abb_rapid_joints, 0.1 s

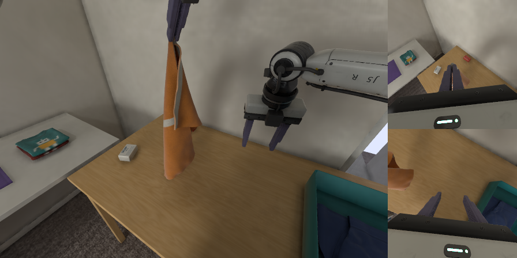R joints 108 19 -102 78 -81 82 -124, 568 -81 1028, 20 0 -98, 2 -100 0, 71. L joints 131 15 -96 68 79 -106 79, 592 186 1317, 56 43 -71, 60 -80 0, 4. Torso joints 368. Base. Head 14 36. Camera 155 22 1354, 79 20 -58, 25 -97 0
T_ROB_R: MoveAbsJ [108.5,18.8,-101.8,77.5,-81.4,82.0,-123.7], vmax, fine, tool0;
T_ROB_R: g_MoveTo 70.8;
T_ROB_L: MoveAbsJ [131.3,15.1,-96.0,68.2,78.8,-106.0,79.3], vmax, fine, tool0;
T_ROB_L: g_MoveTo 4.0;
Set_torso [368.4];
Set_base [0.0,0.0,0.0];
Set_head [14.2,35.6];

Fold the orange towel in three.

T_ROB_R: MoveAbsJ [108.5,18.7,-101.8,77.5,-81.4,82.1,-123.7], vmax, fine, tool0;
T_ROB_L: MoveAbsJ [130.7,15.6,-96.2,68.9,78.5,-105.7,79.7], vmax, fine, tool0;
T_ROB_L: g_MoveTo 4.1;
Set_head [14.1,35.5];
